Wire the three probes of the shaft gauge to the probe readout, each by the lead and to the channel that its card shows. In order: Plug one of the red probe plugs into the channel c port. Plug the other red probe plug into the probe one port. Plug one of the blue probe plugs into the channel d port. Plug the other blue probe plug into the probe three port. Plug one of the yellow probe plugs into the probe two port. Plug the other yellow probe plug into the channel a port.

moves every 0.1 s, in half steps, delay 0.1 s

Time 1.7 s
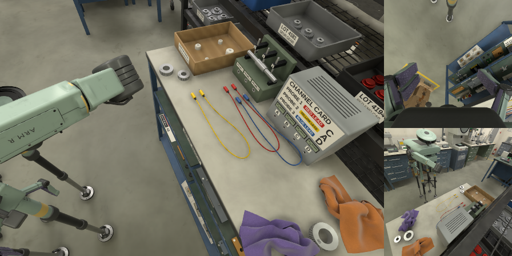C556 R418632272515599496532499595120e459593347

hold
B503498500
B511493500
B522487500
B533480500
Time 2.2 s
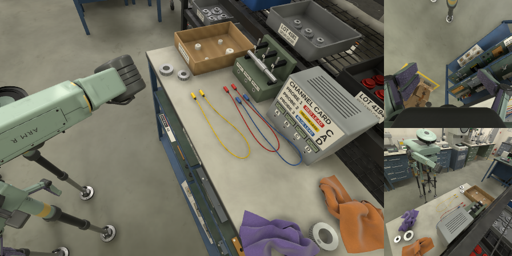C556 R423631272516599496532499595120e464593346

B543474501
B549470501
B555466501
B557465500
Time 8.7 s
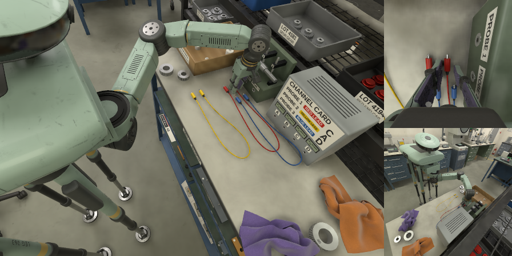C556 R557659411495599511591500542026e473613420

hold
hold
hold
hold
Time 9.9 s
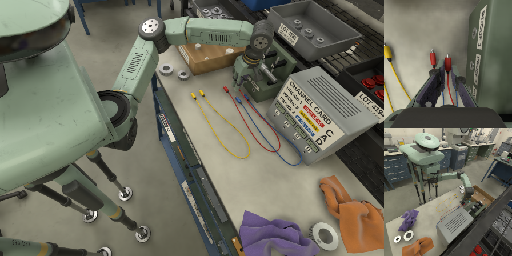C556 R558649404497599512595499531013e475607418

R524458386503564503500
R527478383503570501500
R528488382502576499500
R531498377504580499500
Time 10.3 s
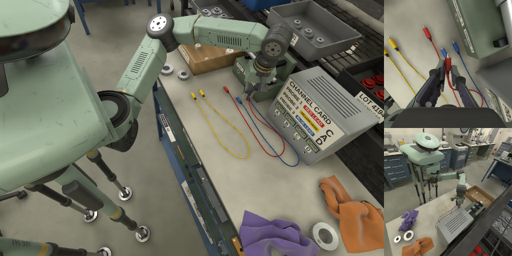C556 R563641380502599516599500484013e486603412

R532504375504580499500
R532508379503576497500
R535510378501576497500
R539514383501568497500
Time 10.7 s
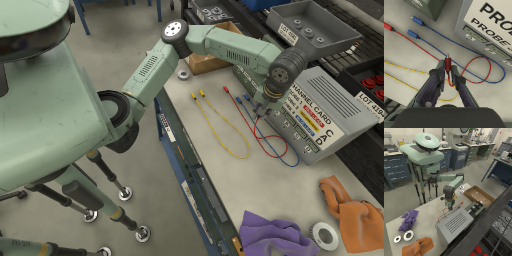C556 R569642358511598515578501438013e496604406

R545522393501556497500
R558538433500542496500
R567548479499524496500
R559540510497510499500
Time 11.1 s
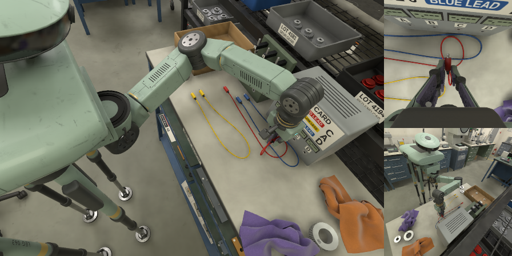C556 R578646336518598511546501411013e509607396

R541518517
R521504511501500497500
R508500505
hold
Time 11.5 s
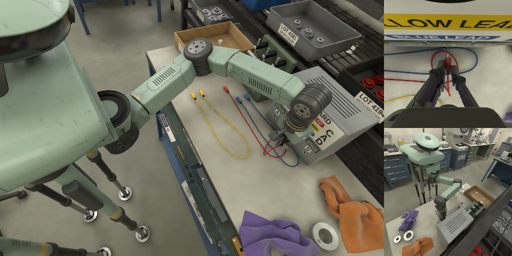C556 R587651338519598509541500409013e512611394

hold
hold
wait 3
R499500503
hold
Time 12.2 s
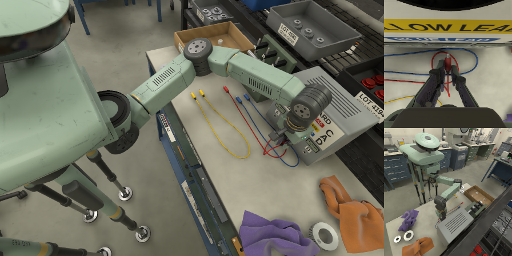C556 R588652339519598509542501409013e512611394

hold
hold
R504500500498500501500
R509500501498502501500
R512500504498502501500
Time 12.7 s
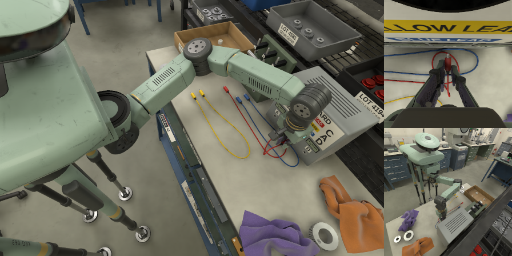C556 R588651339519598509542500409013e512611394

R513500506
R513500506
R513500506
R513498506
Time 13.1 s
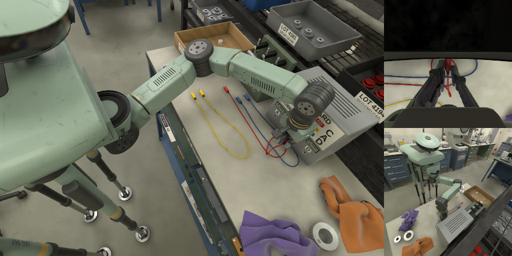C556 R591651340519598508541499409013e513611393

R514498508
R515498507
R516498509
R518498508
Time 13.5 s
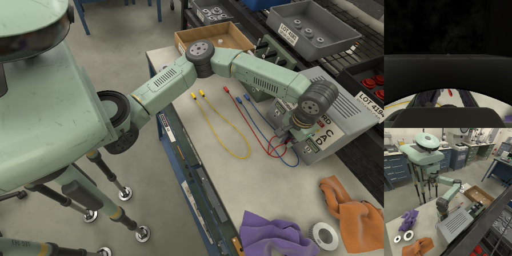C556 R592651340517598507540500409013e514611392

R519498510
hold
hold
R505500502501500497500
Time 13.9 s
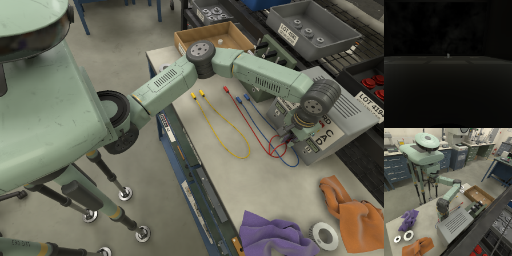C556 R593651341517598507540500409013e515611392

R497502499500500500500
hold
R497502499
hold
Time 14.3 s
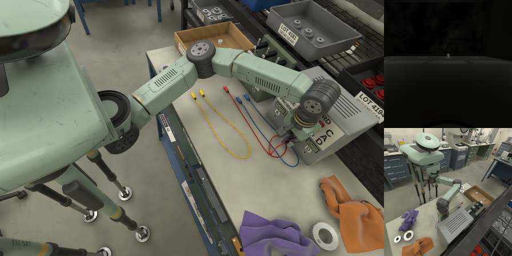C556 R593651341517598508541500409013e514611392

hold
R498502501498500501514
R500500500
R497490499
R493476498
